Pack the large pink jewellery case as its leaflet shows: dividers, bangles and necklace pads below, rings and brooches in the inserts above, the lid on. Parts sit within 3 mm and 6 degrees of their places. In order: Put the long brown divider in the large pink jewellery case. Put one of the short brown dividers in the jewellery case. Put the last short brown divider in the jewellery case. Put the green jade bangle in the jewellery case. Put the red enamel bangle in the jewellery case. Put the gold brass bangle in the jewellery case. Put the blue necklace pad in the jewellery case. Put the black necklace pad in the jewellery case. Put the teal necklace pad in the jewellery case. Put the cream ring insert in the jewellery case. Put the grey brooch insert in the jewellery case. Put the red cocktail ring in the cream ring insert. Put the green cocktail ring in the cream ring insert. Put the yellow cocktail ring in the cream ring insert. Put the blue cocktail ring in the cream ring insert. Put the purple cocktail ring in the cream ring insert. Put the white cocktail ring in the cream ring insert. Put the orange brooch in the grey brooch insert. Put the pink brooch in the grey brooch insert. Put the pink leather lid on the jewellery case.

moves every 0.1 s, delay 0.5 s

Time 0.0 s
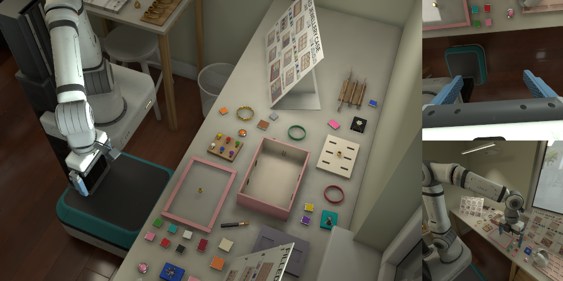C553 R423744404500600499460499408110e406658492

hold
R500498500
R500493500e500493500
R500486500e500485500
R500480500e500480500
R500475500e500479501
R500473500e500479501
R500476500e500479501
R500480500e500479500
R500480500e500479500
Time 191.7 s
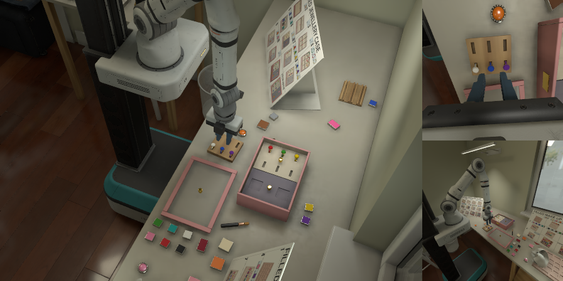C553 R508801474500600500588500452026e499650484

R500517500
R501525500
R501527500
R500523500
R500516500
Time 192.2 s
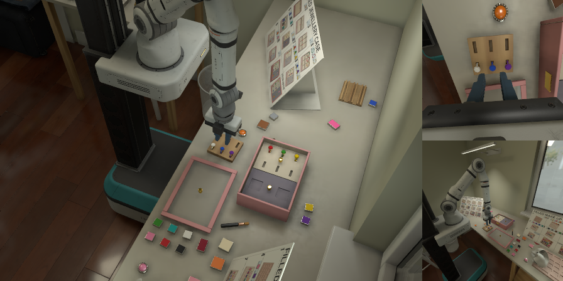C553 R508804474500600500588500452026e500651483

R500507500
hold
hold
R499500500500500500480
hold
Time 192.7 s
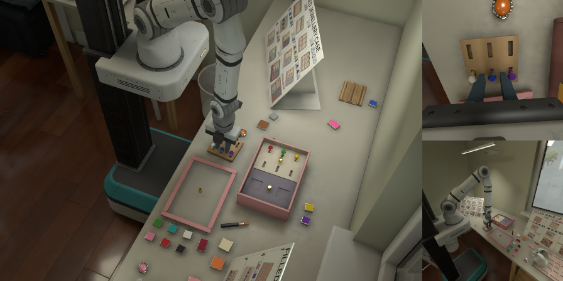C553 R508815474500600500588500452026e506662476

hold
hold
hold
hold
hold
hold
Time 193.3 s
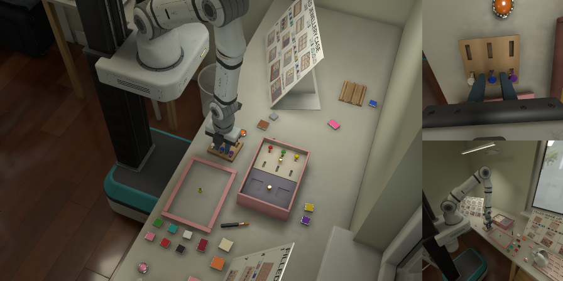C553 R508815474500600500588500452018e506663476

R500493500
R500485500
R500474500
R502464499
R512456493500499500500
R526455486500497500500
R540468478501497500500
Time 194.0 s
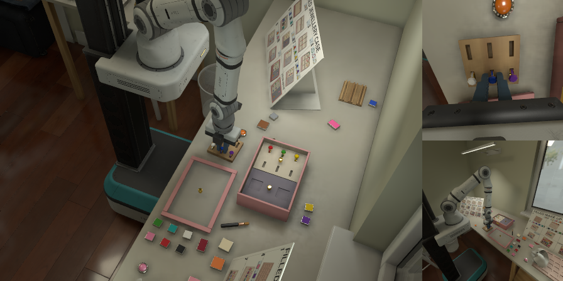C553 R508812474500600500588500452014e504660478

R550483472501497500500
R554497470500497500500
R552505472500497500500
R541516478500498500500
R528525484500498499500
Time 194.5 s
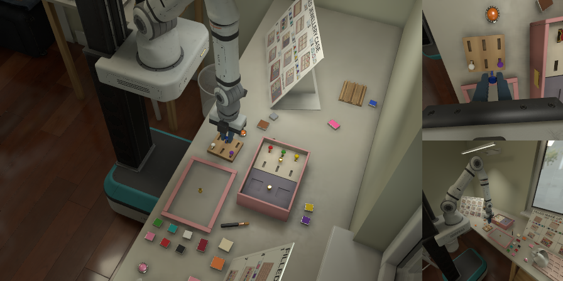C553 R515793469500600499589499454014e497645491

R514526492499498499500
R504521497
R500511500
hold
hold
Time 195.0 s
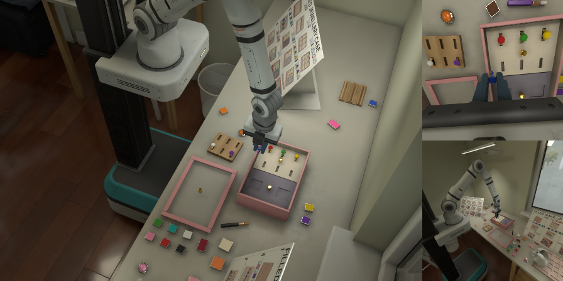C553 R541797455500600501591501459014e509656486

hold
hold
R499501500
R499503499
R499504499
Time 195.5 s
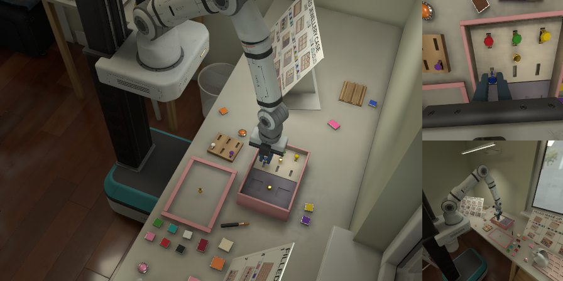C553 R542802454500600500592500460014e511660484

R500504499
R500505500
R500506500
R500505500
R500505500
R500504500
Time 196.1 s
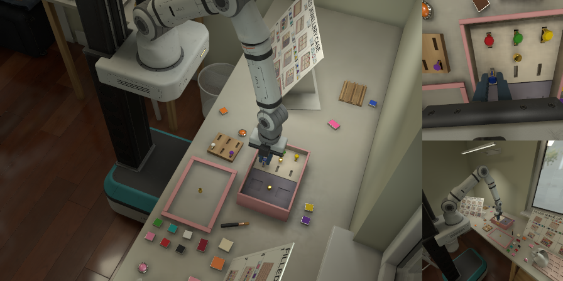C553 R542804454500600500592500460014e512661483

hold
R500500499500500500514
R500500500500500500508
hold
R500500500
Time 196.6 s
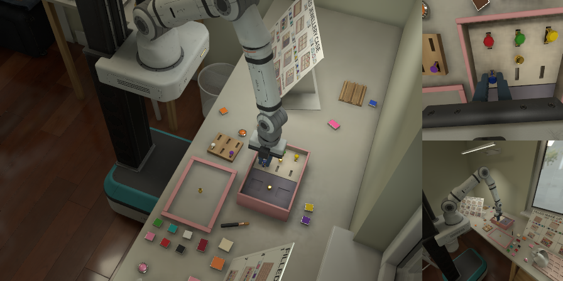C553 R542807454500600500592500460014e513663482

hold
hold
hold
hold
hold
hold
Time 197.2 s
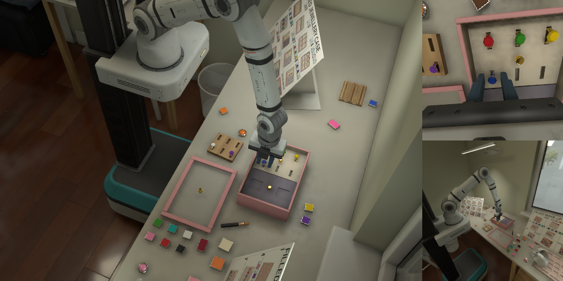C553 R542807454500600500592500460028e513664482

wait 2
R500494500
R498486501
R492478504
R484475509500501500504
R470485518500503500500
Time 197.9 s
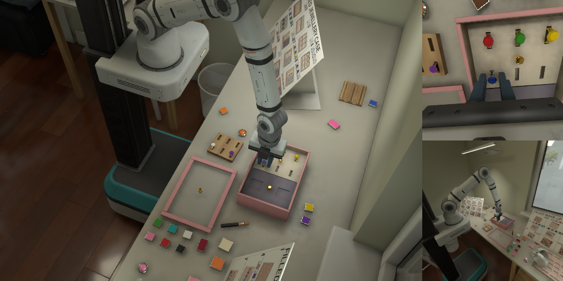C553 R542807454500600500592500460022e513663482

R457499525500504500500
R453507527501505500500
R458509524501505500500
R469507518500503501500
R481505511
